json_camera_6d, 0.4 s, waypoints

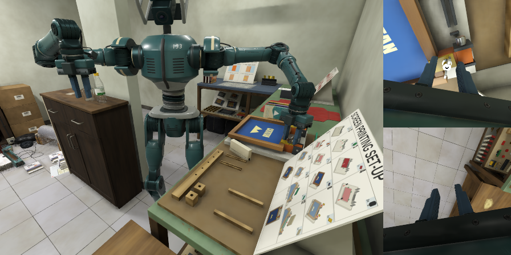R -397 -121 648, 1 91 41, 100 3 -8, 29. L 419 50 748, 1 91 42, 43 37 -82, 36. Base. Camera 450, -1 -91 -42
{"right": {"position": [-0.397, -0.121, 0.648], "rotation": [0.086, -0.408, 0.909, 0.996, 0.025, -0.083], "gripper": 0.029}, "left": {"position": [0.419, 0.050, 0.748], "rotation": [0.904, -0.185, 0.385, 0.428, 0.372, -0.824], "gripper": 0.036}, "base": [0.000, 0.000, 0.000]}

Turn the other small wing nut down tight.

{"right": {"position": [-0.397, -0.122, 0.648], "rotation": [0.089, -0.409, 0.908, 0.996, 0.029, -0.085], "gripper": 0.029}, "left": {"position": [0.419, 0.049, 0.748], "rotation": [0.908, -0.177, 0.379, 0.418, 0.375, -0.827], "gripper": 0.045}, "base": [0.001, 0.000, 0.000]}
